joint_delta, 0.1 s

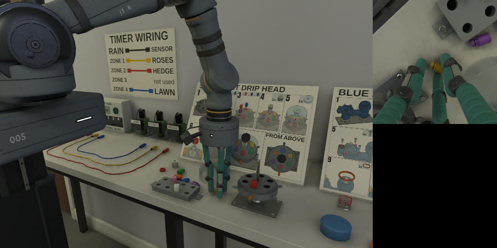R joints 2 -71 59 100 -7 26 -32, 353 347 20, -1 -2 -100, -100 -8 1, 26. Torso joints 824. Base. Camera 614 -211 388, -52 81 -28, 85 53 -4

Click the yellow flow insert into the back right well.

R500500510497502490503500
